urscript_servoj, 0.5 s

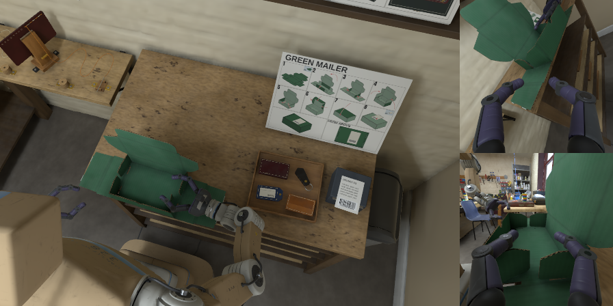R joints 23 24 -35 58 -61 40 87, 364 -72 931, 17 99 -1, 99 -17 0, 61, tips 0 -39 146, 0 39 147. L joints -2 62 -80 102 40 26 81, 251 219 905, 66 -72 -19, -62 -39 -68, 42, tips 0 30 146, 0 -29 147. Torso joints 603. Base. Camera 69 -373 2073, 38 12 -92, 29 -96 0
servoj([0.3949, 0.4270, -0.6173, 1.0109, -1.0593, 0.6961, 1.5108]) # right
rq_move(131) # right
set_thumb([0.000, -0.039, 0.146]) # right
set_index([0.000, 0.039, 0.147]) # right
servoj([-0.0436, 1.0779, -1.4010, 1.7772, 0.7007, 0.4478, 1.4180]) # left
rq_move(169) # left
set_thumb([0.000, 0.030, 0.146]) # left
set_index([0.000, -0.029, 0.147]) # left
set_torso([0.603])
set_base([0.000, 0.000, 0.0000])

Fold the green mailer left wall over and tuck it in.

servoj([0.4083, 0.4192, -0.6542, 0.9506, -1.0613, 0.7426, 1.4858]) # right
rq_move(118) # right
set_thumb([0.000, -0.041, 0.146]) # right
set_index([0.000, 0.044, 0.146]) # right
servoj([-0.1443, 0.8964, -1.3468, 1.5017, 0.8052, 0.5578, 1.5455]) # left
set_base([0.000, 0.000, 0.0004])
